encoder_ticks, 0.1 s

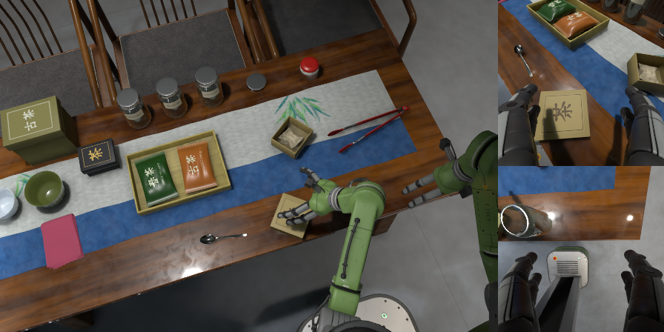R joints 6 -51 92 80 116 159 -163, 386 -208 187, 8 8 -99, 0 -100 -8, 126, tips 18 -74 147, 18 74 147, -18 74 147, -18 -74 147. L joints -34 -13 37 82 98 117 -57, 510 117 90, 48 50 -72, 72 -69 1, 126, tips 18 74 146, 18 -74 146, -18 -74 147, -18 74 146. Torso joints 686. Camera 139 300 1275, 39 -6 -92, -29 -96 -6
2116,1465,3091,2962,3370,3853,196,126,18,-74,147,18,74,147,-18,74,147,-18,-74,147,1665,1906,2474,2976,3162,3374,1399,126,18,74,146,18,-74,146,-18,-74,147,-18,74,146,686

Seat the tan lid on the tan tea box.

2116,1466,3091,2962,3370,3852,197,126,18,-74,147,18,74,147,-18,74,147,-18,-74,147,1646,1862,2491,2997,3116,3438,1408,126,18,74,147,18,-74,146,-18,-74,146,-18,73,146,686
